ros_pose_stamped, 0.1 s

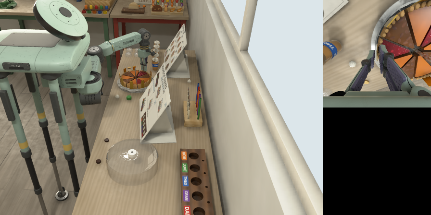R 471 569 78, 0 0 -100, -50 -87 0, 11. Base. Camera 624 -1328 1045, -1 82 -57, 100 3 2
pose: {position: {x: 0.4709, y: 0.5690, z: 0.0781}, orientation: {x: -0.966, y: 0.259, z: -0.001, w: 0.002}}
gripper: {position: 0.0107}
base: {forward: 0.0000, left: 0.0000, turn_left: 0.000}

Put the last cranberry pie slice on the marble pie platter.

pose: {position: {x: 0.4709, y: 0.5690, z: 0.0771}, orientation: {x: -0.966, y: 0.259, z: -0.002, w: 0.001}}
gripper: {position: 0.0160}
base: {forward: -0.0001, left: 0.0000, turn_left: 0.000}
